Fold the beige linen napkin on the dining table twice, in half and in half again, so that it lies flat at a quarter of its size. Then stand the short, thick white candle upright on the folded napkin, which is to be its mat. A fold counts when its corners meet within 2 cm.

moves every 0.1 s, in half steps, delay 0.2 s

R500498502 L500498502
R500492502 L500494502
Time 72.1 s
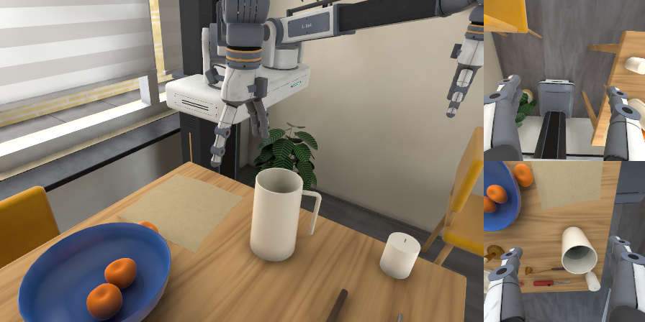C529 R501565384500600500557500582126t500425646i512574647m488574647e499511408 L631558432500600500443500418126t500575645i512426647m488426647e618503453

R500482502e500484500 L500482502e500484500
R500468502e500470500 L500466502e500468500
R500454502e500458500 L500454502e500456500
R500446502e500450500 L499446504e500450500
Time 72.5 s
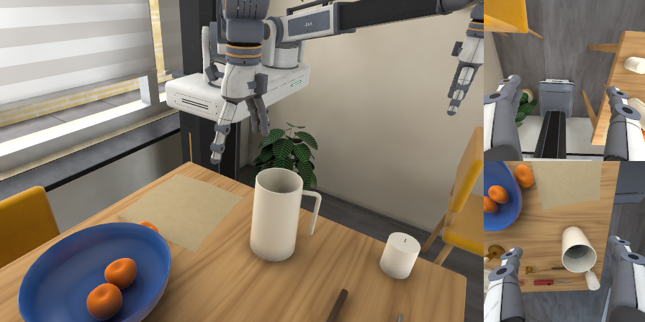C529 R501564384500600500557500582126t500425646i512574647m488574647e499510408 L631557432500600500443500418126t500575645i512426647m488426647e618501453

R500446502e500450500 L499446504e500450502
R499452504e500456500 L500452502e500456500
R499456504e500460502 L500458502e500460498
R500456502e500460500 L500458502e500458500
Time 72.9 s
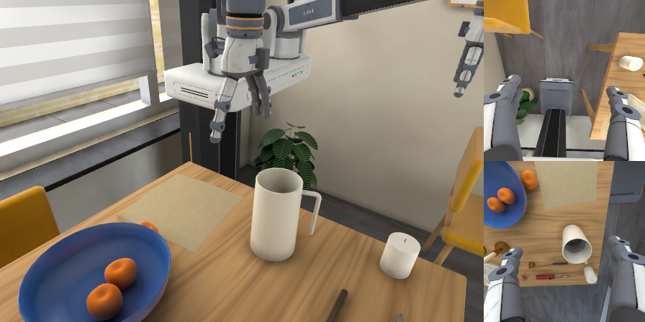C529 R501552384500600500557500582126t500425646i512574647m488574647e499500408 L631545432500600500443500418126t500575645i512426647m488426647e618491453

R500456502e500458500 L500456502e500460500
R500462502e500464500 L500460502e500464500
R500466502e502468500 L500466502e502468500
R500462502e500464500 L500464502e502464502
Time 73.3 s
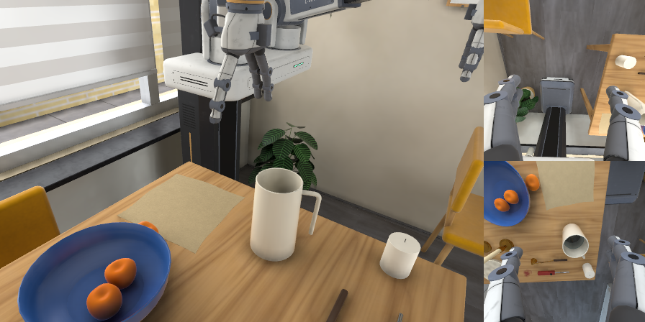C529 R501544384500600500557500582126t500425646i512574647m488574647e499491408 L631537432500600500443500418126t500575645i512426647m488426647e618482453

R500460502e500462500 L500462502e502462502
R500468502e500468502 L499468504e500468502
R500482502 L499482504
hold
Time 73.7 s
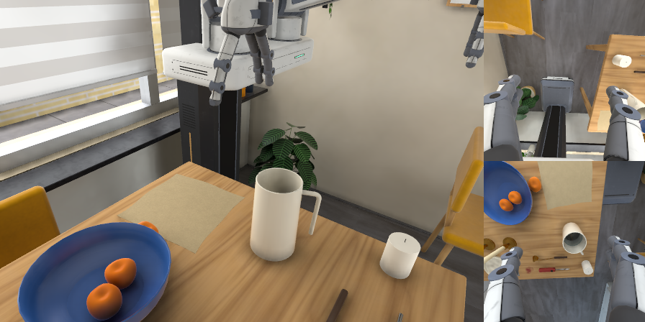C529 R501536384500600500557500582126t500425646i512574647m488574647e499483408 L631529432500600500443500418126t500575645i512426647m488426647e618475453

hold
hold
hold
R489506506500528500500 L500496502
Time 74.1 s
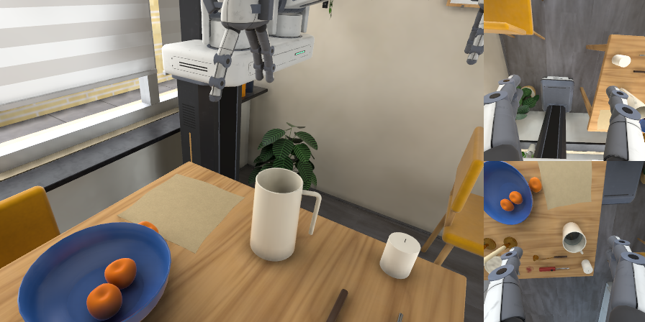C529 R501535384500600500557500582126t500425646i512574647m488574647e499481408 L631528432500600500443500418126t500575645i512426647m488426647e618473453

R478516508500558500500
R471522511500574500500t500504501i500497501m500497501
R471522511500578500500t500501500i500499500m500499500
R472522509500580500500t500506502i500495502m500495502
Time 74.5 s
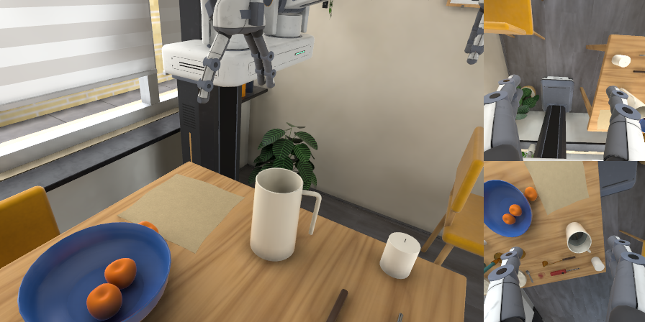C529 R498537384500600500573500569126t500425646i512574647m488574647e497483409 L631528432500600500443500418126t500575645i512426647m488426647e618473453

R470522508500580500500t500500499i500499499m500499499
R469522510500580500500t500504501i500497501m500497501
R469522510500580500500t500499499i500501499m500501499
R471524511500580500500
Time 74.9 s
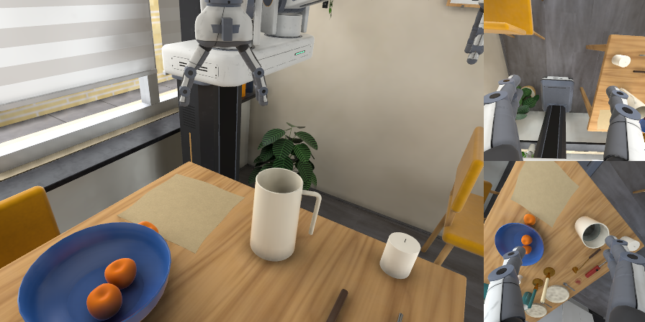C529 R491543386500600500599500510124t500429646i512570648m488570648e492487411 L631528432500600500443500418126t500575645i512426647m488426647e618473453

R471522511500580500500
R472522509500580500500t500503501i500498501m500498501
R472522509500580502500t500501500i500499500m500499500
R472522509500580502500t500505501i500497501m500497501
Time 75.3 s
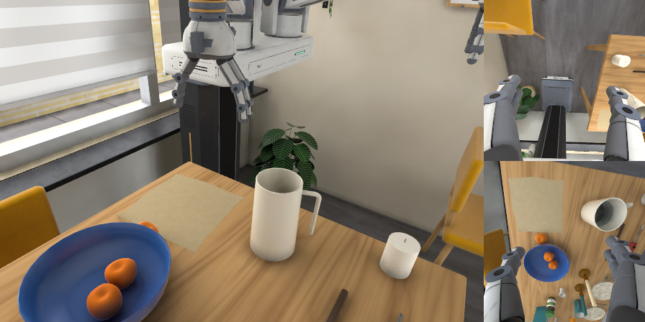C529 R485549388501600500588500453125t500429646i512571647m488571647e487492413 L631528432500600500443500418126t500575645i512426647m488426647e618473453

R472522509500580500500t500500499i500499499m500499499
R469522510500580500500t500505501i500497501m500497501
R469522510500578500500t500498499i500500499m500500499
R469522510500578500500t500503501i500498501m500498501
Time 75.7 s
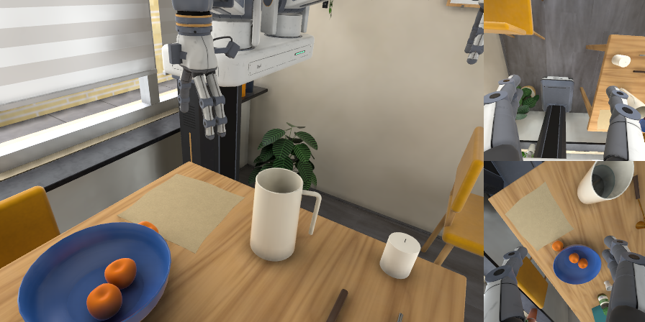C529 R479555389500600500547500412119t500432646i512568647m488568647e482496414 L631528432500600500443500418126t500575645i512426647m488426647e618473453

R472524509500580500500t500498499i500500499m500500499
R472522509500580500500t500503500i500498500m500498500
R472522509500580500500t500498499i500500499m500500499
R471522511500580500500t500499499
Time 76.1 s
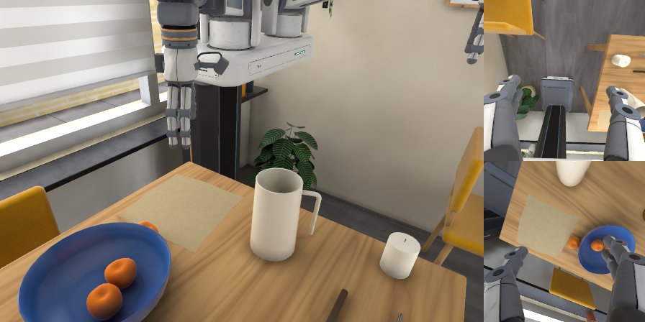C529 R473560390500600500490500400117t500433646i512567647m488567647e477501416 L631528432500600500443500418126t500575645i512426647m488426647e618473453

R471522511500580502500t500499500
R472522509500580502500
R472522509500580500500t500501500
R472522509500580500500i500499500m500499500
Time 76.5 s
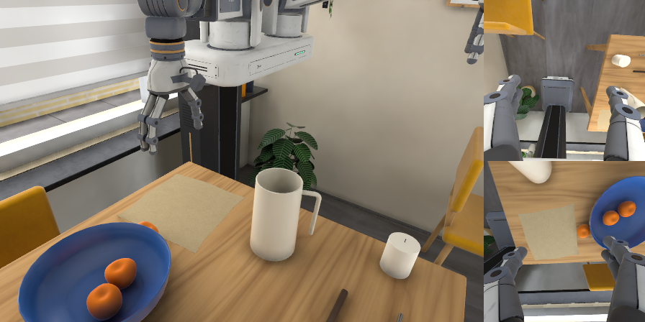C529 R467565392500600500437500423117t500432646i512567647m488567647e473505417 L631528432500600500443500418126t500575645i512426647m488426647e618473453

R469522510500580500500
R470522508500580500500t500504501i500496501m500496501
R472524509500580500500t500501500i500499500m500499500
R472524509500580500500t500505501i500496501m500496501
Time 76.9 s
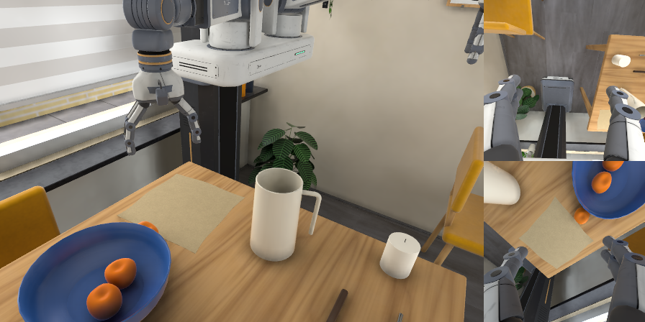C529 R461570393500600500407500464116t500433646i512566647m488566647e468509418 L631528432500600500443500418126t500575645i512426647m488426647e618473453

R471522511500578500500t500499499i500500499m500500499
R474520509500570500500t500504501i500497501m500497501
R478516508500560502500t500498499i500501499m500501499
R487508505500536502500
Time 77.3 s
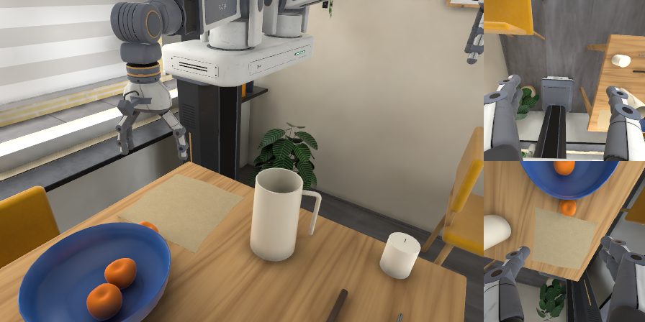C529 R454576395501600500404501528110t500436646i512563647m488563647e463513419 L631528432500600500443500418126t500575645i512426647m488426647e618473453

hold
hold
R502498502500500500500
hold
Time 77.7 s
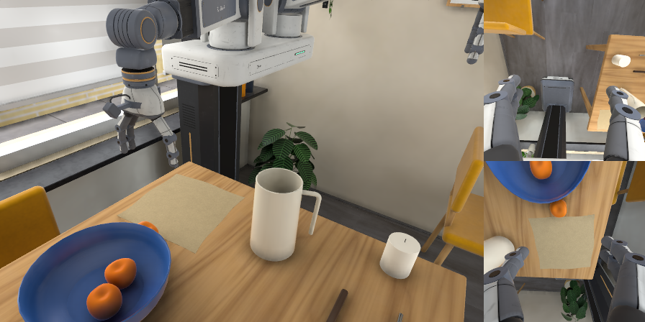C529 R452578396500600500412500548112t500435645i512564646m488564646e461515420 L631528432500600500443500418126t500575645i512426647m488426647e618473453

R502500502
R507518507
R511540516
R518562524
R523578529
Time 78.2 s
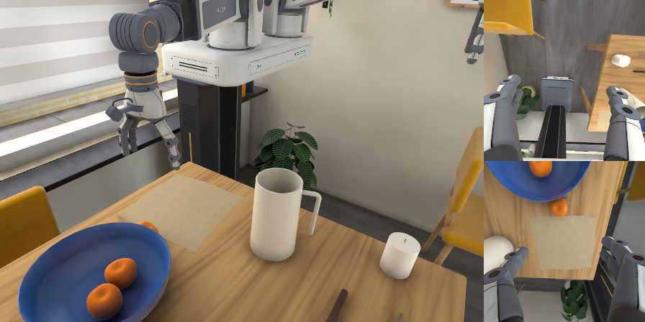C529 R453582397500600500413500548112t500435645i512564646m488564646e461517420 L631528432500600500443500418126t500575645i512426647m488426647e618473453

R526586532
R526586534
R524586531
R523582529502500502500
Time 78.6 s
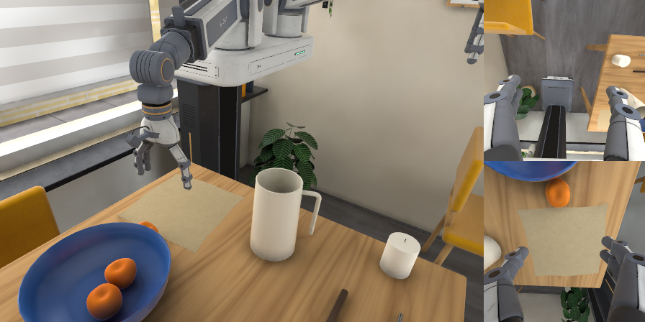C529 R458599402500600500412500548112t500435645i512564646m488564646e465529425 L631528432500600500443500418126t500575645i512426647m488426647e618473453

R515574519
R506562509500500500500
R501546504
R502530502
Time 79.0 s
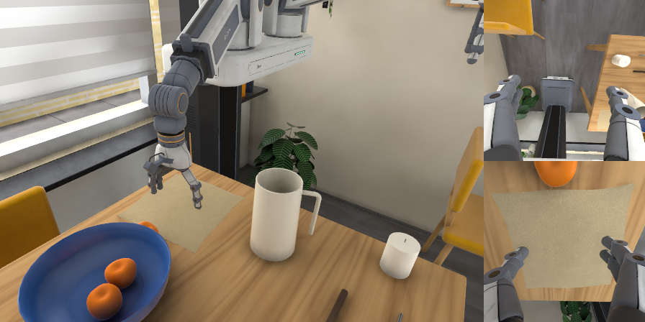C529 R462616407499600501412499548112t500435645i512564646m488564646e469543429 L631528432500600500443500418126t500575645i512426647m488426647e618473453

R502520502
R500514502
R500506502
hold
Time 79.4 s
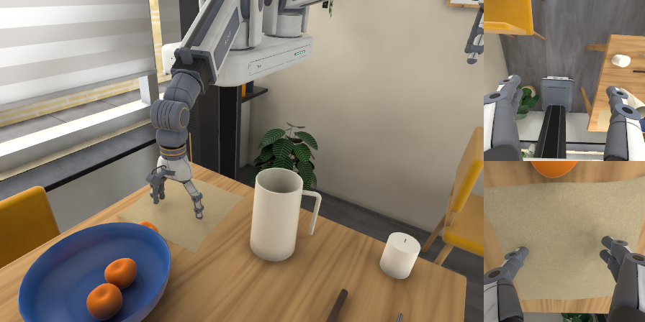C529 R462623407499600500412499548112t500435645i512564646m488564646e469550429 L631528432500600500443500418126t500575645i512426647m488426647e618473453

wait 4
R500496502
hold
R500496502
hold
hold
R500500502
R500502502
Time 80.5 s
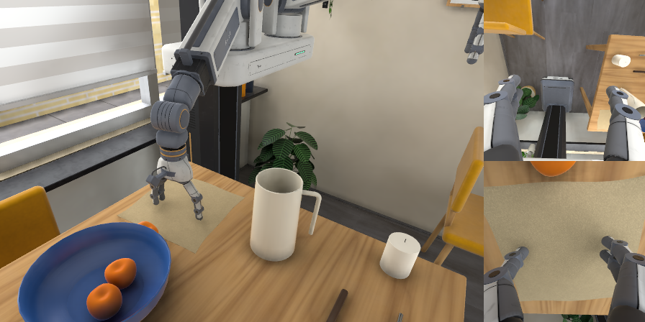C529 R462624408499600500412499548112t500435645i512564646m488564646e469551429 L631528432500600500443500418126t500575645i512426647m488426647e618473453

R500502500
hold
R500498502
hold
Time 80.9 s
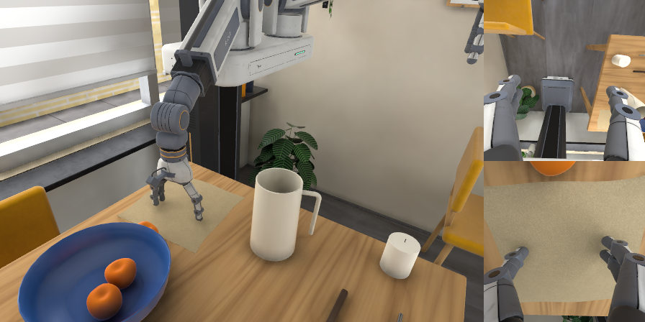C529 R462624407499600500412499548112t500435645i512564646m488564646e469551429 L631528432500600500443500418126t500575645i512426647m488426647e618473453

hold
R500500502
R500502502
R500502502
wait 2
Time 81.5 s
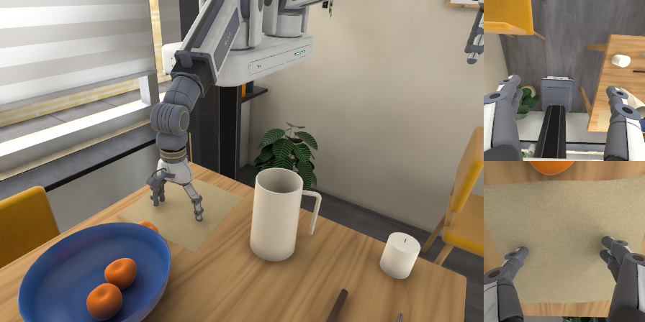C529 R462625408499600500412499548112t500435645i512564646m488564646e469552429 L631528432500600500443500418126t500575645i512426647m488426647e618473453

hold
R500500500
R500502500
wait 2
R489502514500504500500
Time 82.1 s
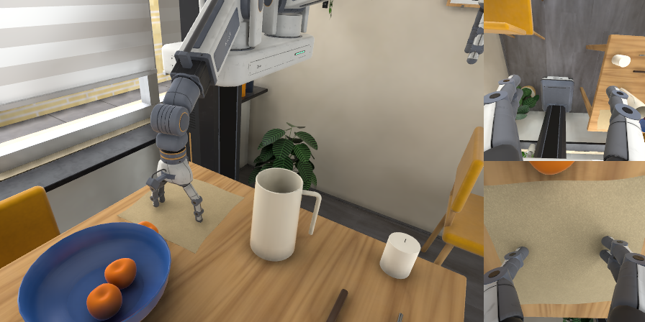C529 R462626407499600500412499548112t500435645i512564646m488564646e469552429 L631528432500600500443500418126t500575645i512426647m488426647e618473453

R478502528500506500500
R470502539500508500500
R467502540500508500500
R467502540500508500500
